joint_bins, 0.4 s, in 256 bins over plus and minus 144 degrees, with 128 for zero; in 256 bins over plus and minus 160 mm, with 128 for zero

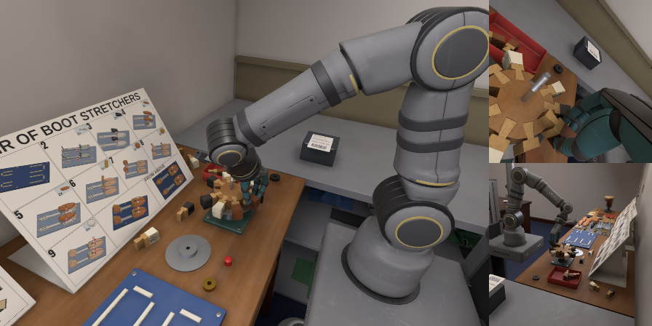R joints -8 5 7 122 -32 77 137, 353 -21 99, 0 0 -100, -31 -95 0, 13, tips 13 26 105, 20 51 105, 6 53 105. Torso joints 472. Base. Camera 209 430 486, 30 -80 -53, -92 -38 6

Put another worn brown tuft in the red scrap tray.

129 126 127 125 128 131 123 1 128 128 128 128 128 128 128 128 128 128 128 128 128
